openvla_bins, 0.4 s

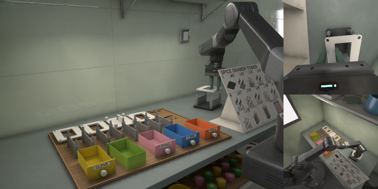R 425 -36 1318, 2 97 23, -74 -14 66, 29. Base. Camera 410, -3 -97 -24

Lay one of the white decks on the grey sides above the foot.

128 129 128 128 130 129 1 128 128 128
